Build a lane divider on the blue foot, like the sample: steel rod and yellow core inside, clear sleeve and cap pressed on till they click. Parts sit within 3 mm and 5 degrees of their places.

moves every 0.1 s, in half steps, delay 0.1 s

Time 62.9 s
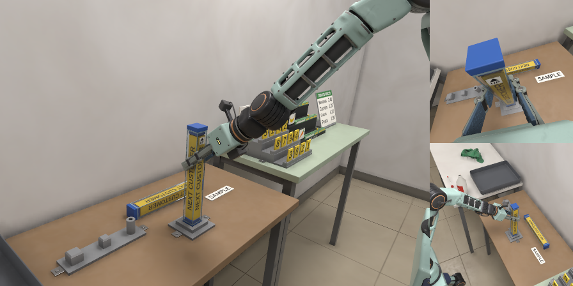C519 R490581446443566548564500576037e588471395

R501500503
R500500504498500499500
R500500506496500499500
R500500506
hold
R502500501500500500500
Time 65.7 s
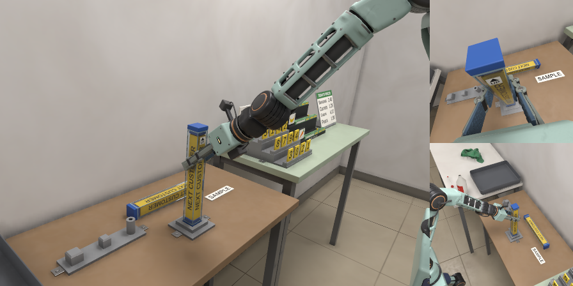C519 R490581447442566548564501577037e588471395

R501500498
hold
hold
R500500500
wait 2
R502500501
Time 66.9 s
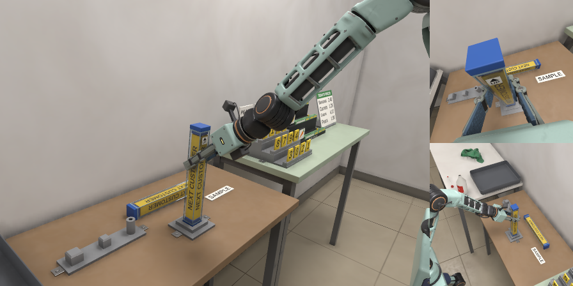C519 R492581447440565547564503577037e590470397

R496500499501500498500
R495502496503500497500
R494502498501502496500
R496500499
R498500499501500498500
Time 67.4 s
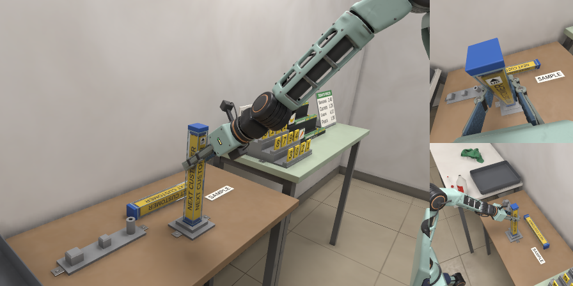C519 R490581446442566548564501576037e588471395

hold
hold
R500500500
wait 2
R498500499
R497500497503500499500
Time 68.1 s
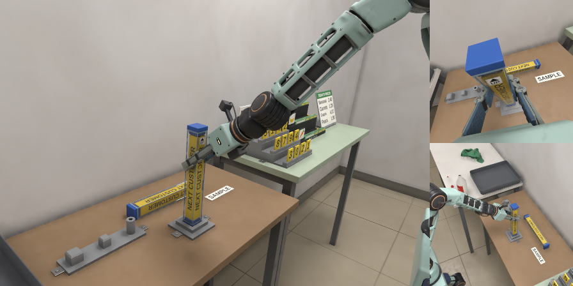C519 R490581446442566548564500577037e588471395

R497500497503500497500
R497500497
hold
hold
R501500503
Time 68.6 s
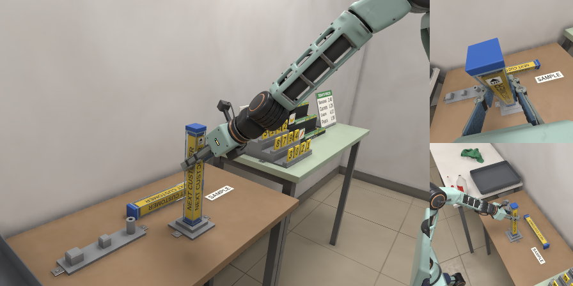C519 R490581446443566549564498577037e587471394

R503500503499500502500
hold
R501500503
R501500503500500500500
hold
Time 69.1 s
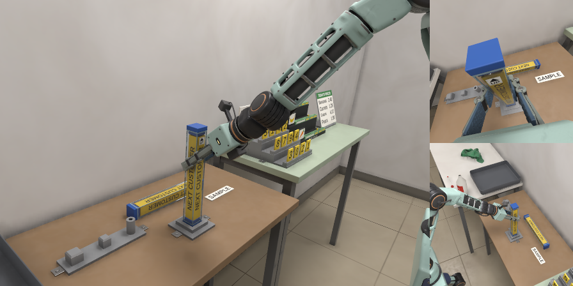C519 R490581446443566548564500577037e588471394

hold
R500500500
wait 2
R501500503500500500500
R500500504498500499500
R500500506496500499500
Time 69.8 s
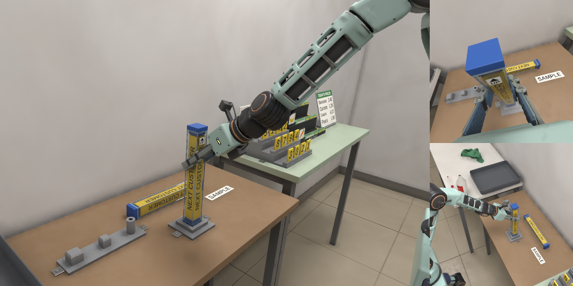C519 R490581446442566548564501577037e588471395

R500500506
hold
R501500503500500500500
R501500498502500501500
R501500496
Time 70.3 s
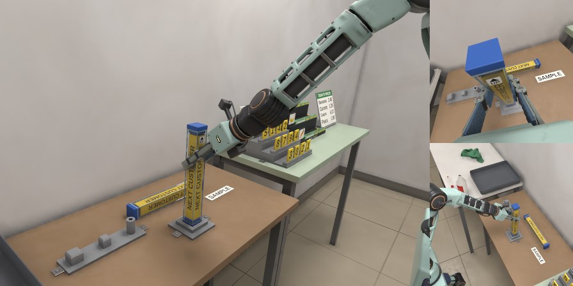C519 R490581447443567547564502577037e588471395

R500500496504500500500
R500500496
hold
hold
hold
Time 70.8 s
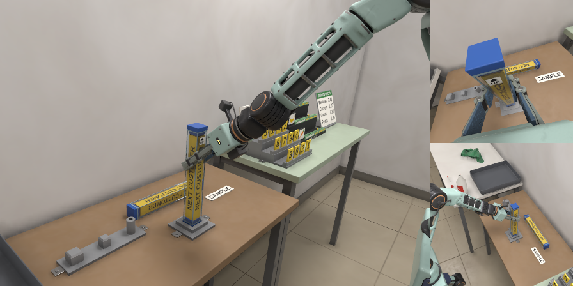C519 R490581446443566548564500577037e588471395

hold
hold
hold
R501500498502500501525
hold
hold
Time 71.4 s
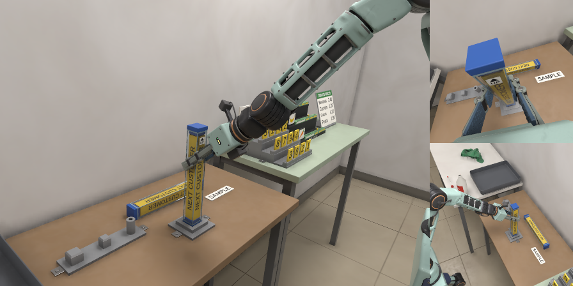C519 R490581446442566548564500577043e588471395

hold
hold
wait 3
R500500500500500500466
hold
hold
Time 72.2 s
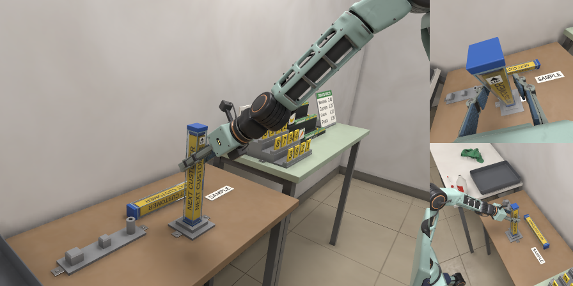C519 R490581446442566549564500577061e588471395

hold
hold
hold
hold
hold
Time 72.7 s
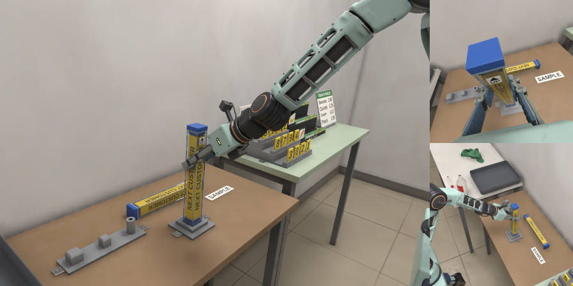C519 R490581446442566549564500577037e588471395

hold
hold
hold
hold
R500500500500500500525
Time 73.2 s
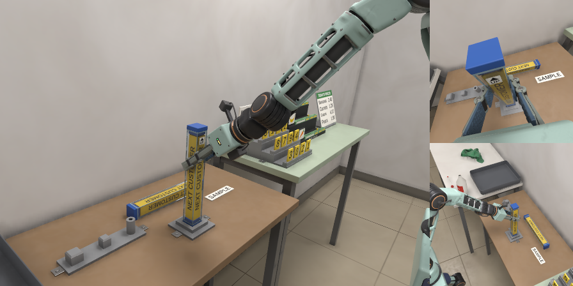C519 R490581446442566549564500577037e588471395

hold
hold
hold
hold
hold
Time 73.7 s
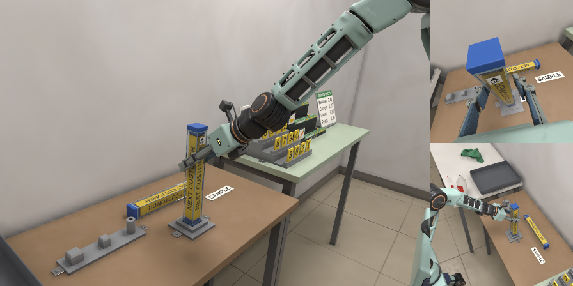C519 R490581446442566549564500577063e588471395

hold
hold
R500500500500500500466
hold
hold
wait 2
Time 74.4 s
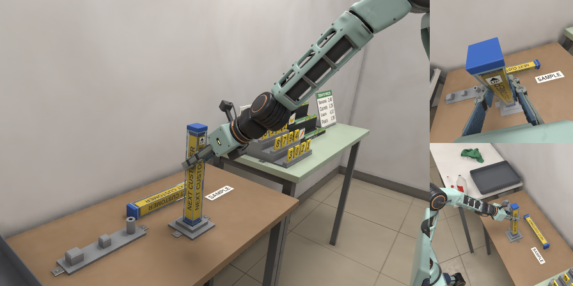C519 R490581446442566549564500576038e588471395

hold
hold
hold
R500500500500500500525
hold
hold
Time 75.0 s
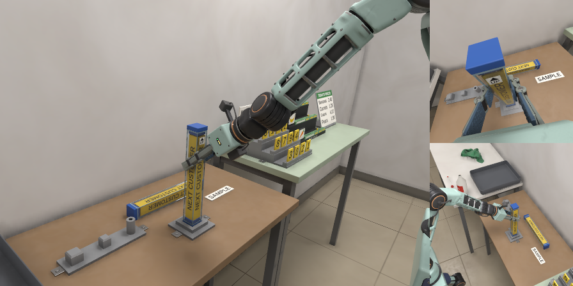C519 R490581446442566549564500576043e588471395

hold
hold
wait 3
R500500500500500500518
hold
hold
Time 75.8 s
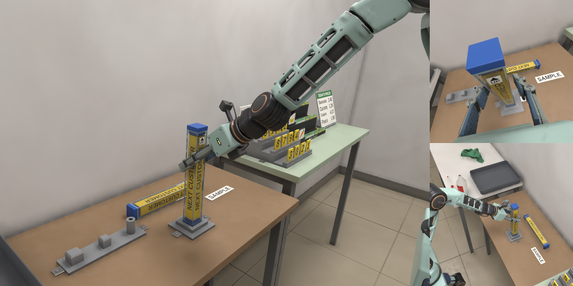C519 R490581446442566549564500576067e588471395

hold
hold
hold
R505500498
R518500486
R534500472
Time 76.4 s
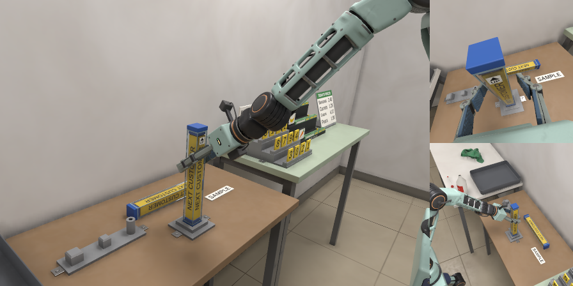C519 R491581446442566549564500576081e589470394

R550500459
R559500452
R562500451
R557500453
R543500465
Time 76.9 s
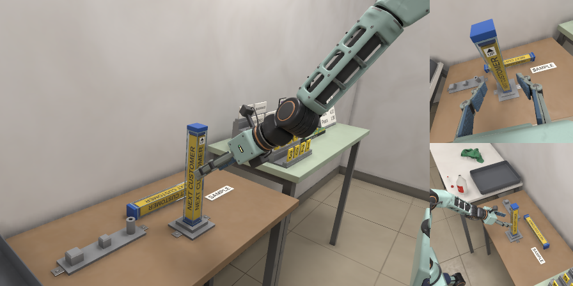C519 R505581434442565549564500577081e599465389

R528502477
R513502490
hold
hold
hold
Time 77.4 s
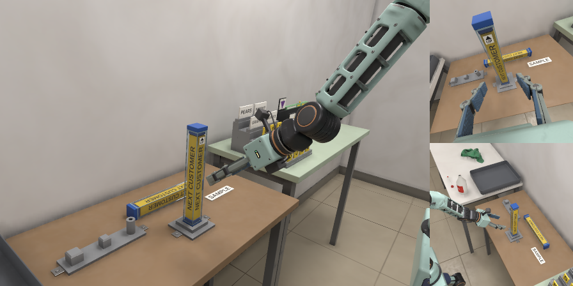C519 R510581430442565549564500576081e602464388

hold
hold
hold
hold
hold
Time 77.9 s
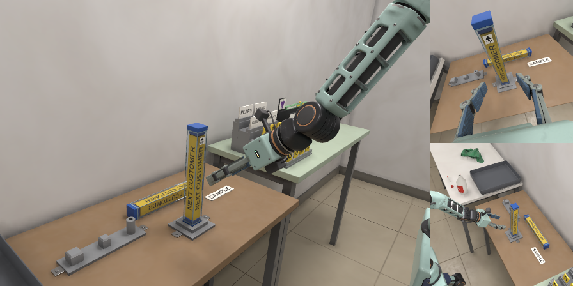C519 R510581430442566549564500576081e601464388

hold
hold
hold
hold
hold
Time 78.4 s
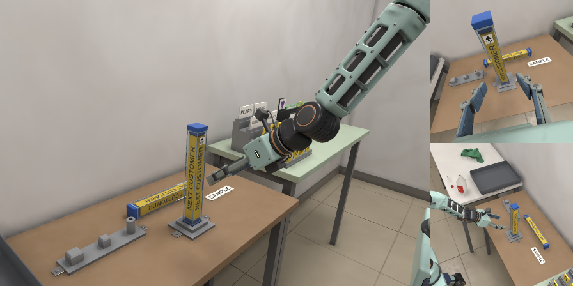C519 R510581430442566549564500576081e601464388

done
